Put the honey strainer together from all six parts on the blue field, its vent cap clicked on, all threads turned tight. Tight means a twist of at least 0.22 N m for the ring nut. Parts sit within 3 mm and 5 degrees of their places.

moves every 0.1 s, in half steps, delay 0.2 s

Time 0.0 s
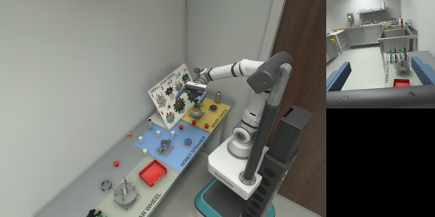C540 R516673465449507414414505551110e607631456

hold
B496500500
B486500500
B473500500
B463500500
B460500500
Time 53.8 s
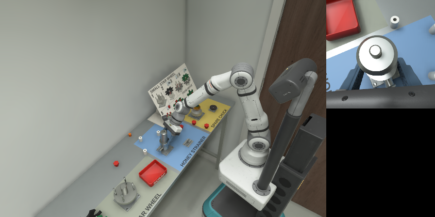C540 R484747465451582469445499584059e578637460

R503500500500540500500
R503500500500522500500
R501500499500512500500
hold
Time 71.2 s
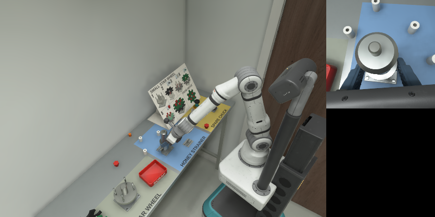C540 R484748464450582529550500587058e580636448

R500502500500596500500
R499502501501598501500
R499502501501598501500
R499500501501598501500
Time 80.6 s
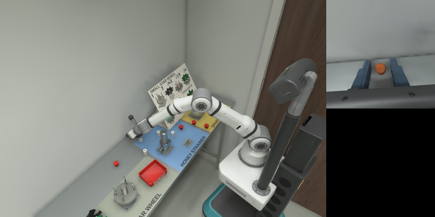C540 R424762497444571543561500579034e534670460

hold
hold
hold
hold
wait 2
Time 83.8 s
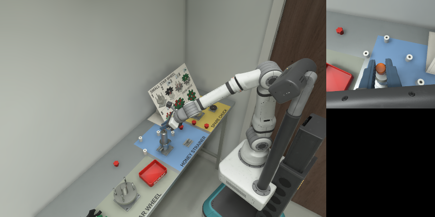C540 R482718465432570522530500595017e602631449

R500500503
hold
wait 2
R500506500
R500514500499500499500
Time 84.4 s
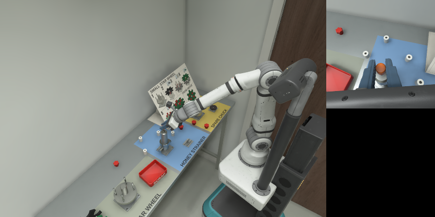C540 R481718466432570522530500595017e602631449

R500520500
R500522500
R501522499
R500522500
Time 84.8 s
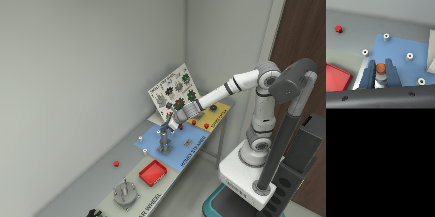C540 R481721466433571521530500595017e600631449

R497520500
R499518501
hold
hold
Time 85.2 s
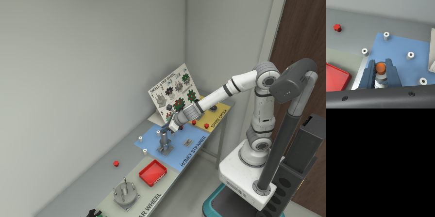C540 R482723465432570522530500595017e598631449

hold
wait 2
R499508501
R499504501
R500500500
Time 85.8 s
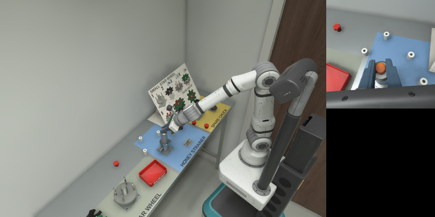C540 R482724466432570521530500595017e598631449

R500496500
hold
hold
hold
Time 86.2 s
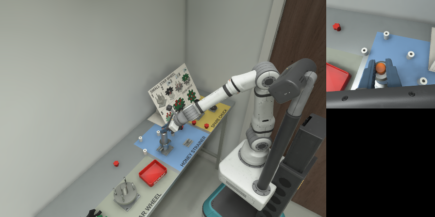C540 R482724466433571521531500595017e598631449

R500496500501500501513
hold
hold
hold
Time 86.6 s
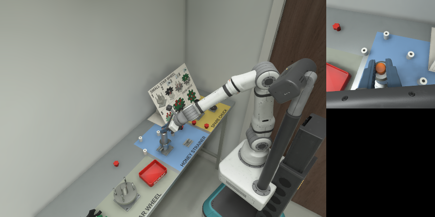C540 R481724466433571522531500595017e598631449

hold
hold
R504496499500500500520
R511488497
R523474494
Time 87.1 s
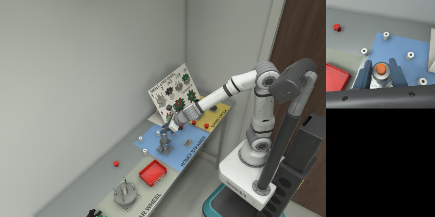C540 R481723466433571522531500595030e599631449

R537458489
R547446484
R551440483
R544450487
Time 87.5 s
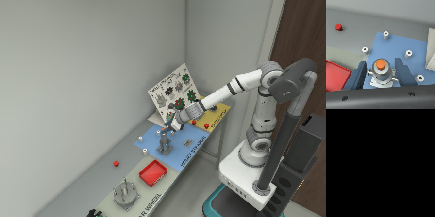C540 R486719464433571522531500595050e605630449

R531466491
R516482496
hold
R501498499
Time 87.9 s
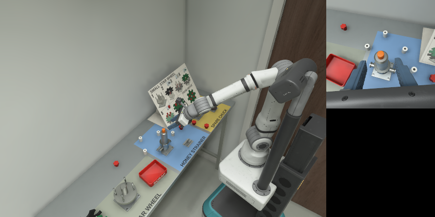C540 R494709462432570522530500595050e619630449

R500500500
hold
hold
hold
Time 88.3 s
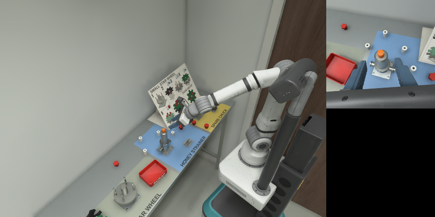C540 R495708461433571522530500595050e620630449

hold
hold
hold
hold
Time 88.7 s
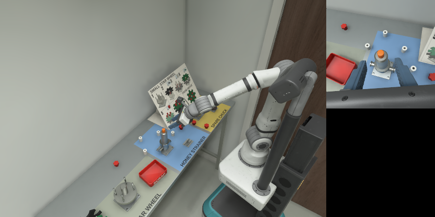C540 R495708461433571522530500595050e620630449

hold
hold
hold
hold
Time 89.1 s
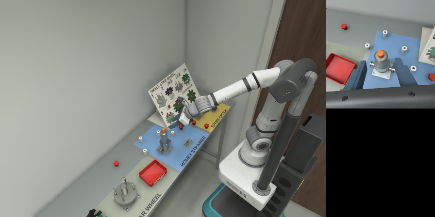C540 R495708461433571522530500595050e620630449

done
